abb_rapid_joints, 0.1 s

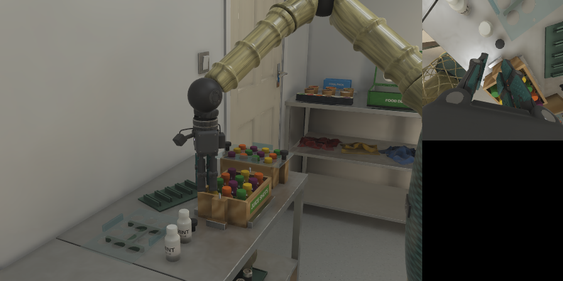R joints 133 28 42 112 -58 -57 31, 672 -96 968, 0 2 -100, 47 -88 -1, 30. Torso joints 585. Base. Camera 316 845 1399, 33 -90 -30, -94 -34 -1
MoveAbsJ [133.3,27.6,42.4,112.3,-58.1,-57.4,30.7], vmax, fine, tool0;
g_MoveTo 30.0;
Set_torso [585.4];
Set_base [0.0,0.0,0.0];

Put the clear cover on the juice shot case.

MoveAbsJ [130.5,25.6,45.1,108.4,-57.8,-59.1,21.4], vmax, fine, tool0;
g_MoveTo 27.0;
